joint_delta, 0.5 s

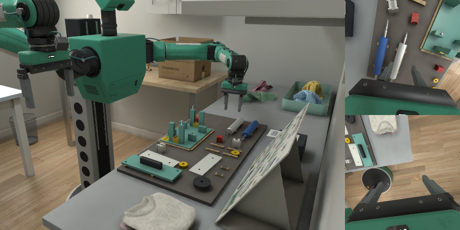R joints 24 121 -17 106 120 -92 5, 379 -580 334, 0 0 -100, 0 -100 0, 110. L joints 89 37 -89 94 90 -89 -26, 625 170 125, 0 -3 -100, -99 -13 1, 52. Torso joints 554. Base. Camera 998 -1008 546, -48 80 -36, 86 51 1

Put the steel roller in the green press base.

R500500499500500500500500 L457507483470457531389500 B500500500
